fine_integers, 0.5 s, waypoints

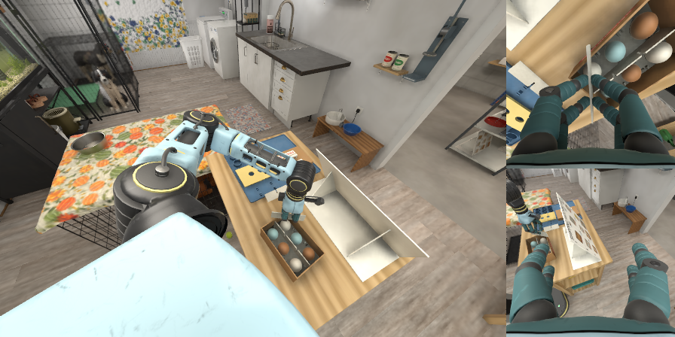R 477 -286 391, 47 73 -49, 84 -54 -2, 112, tips 19 -66 131, 19 66 131, -19 66 131, -19 -66 131. L 379 201 128, 0 0 -100, -75 -66 0, 0, tips 19 7 131, 19 -9 132, -19 -7 131, -19 10 131. Base. Head 52 49. Camera 102 61 706, 41 52 -75, 78 -62 0
47662,-28643,39147,-20748,-11135,-12007,11170,1858,-6586,13115,1857,6572,13120,-1857,6572,13120,-1857,-6570,13121,37947,20133,12771,28579,-12942,0,0,1947,697,13133,1857,-919,13151,-1857,-707,13127,-1857,951,13111,0,0,0,8994,8515

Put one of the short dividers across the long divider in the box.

47641,-28662,39146,-20752,-11136,-12004,11170,1858,-6583,13116,1857,6568,13122,-1857,6568,13122,-1857,-6567,13122,35965,18439,13205,30303,-8287,440,29,1970,469,13052,1857,-538,13047,-1857,-430,13032,-1857,634,13060,0,0,4,8989,8516
